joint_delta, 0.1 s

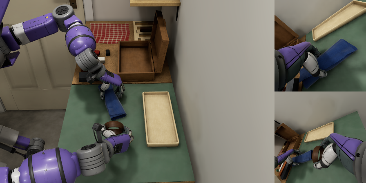R joints 122 61 -87 80 -41 54 -150, 600 -193 938, -26 89 -38, 92 11 -36, 65, tips 15 10 124, 21 88 125, 4 90 126, -12 84 122. L joints 140 25 -105 99 70 -80 88, 580 51 868, -10 2 -99, -97 -22 10, 48, tips 15 -9 124, 21 -72 125, 4 -72 125, -13 -66 121. Torso joints 280. Base. Camera 649 -789 1634, 4 75 -66, 100 -4 2

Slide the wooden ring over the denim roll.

R500499500499500501500486t501514499i500490500m500496500r500500500 L498499499499502501498471t501479498i499512498m500504499r500502500
